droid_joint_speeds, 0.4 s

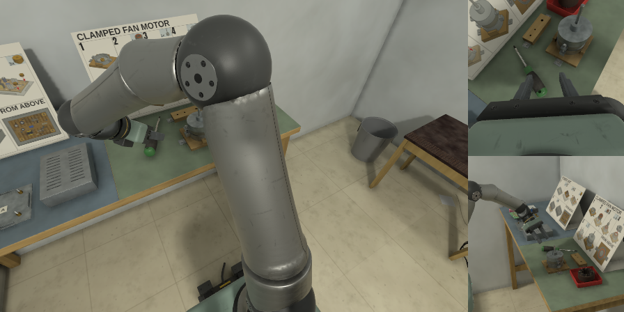R joints 6 22 38 107 -63 68 -64, 559 79 87, 40 -54 -74, -81 -59 -1, 54. Torso joints 329. Base. Camera 2 112 539, 59 -33 -74, -48 -88 0

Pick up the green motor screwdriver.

[0.10, -0.19, 0.02, 0.69, -1.22, -0.77, 0.32, 0.51, 0.000, 0.000, 0.000, 0.000]
